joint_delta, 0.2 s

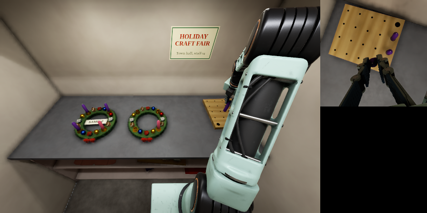R joints 20 30 -9 98 -8 35 33, 537 -307 212, 20 -28 -94, -82 -58 0, 18. Torso joints 390. Base. Camera 1 135 727, 70 0 -72, -1 -100 0

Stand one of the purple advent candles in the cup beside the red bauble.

R433485491528475501575491 T499 B500500500
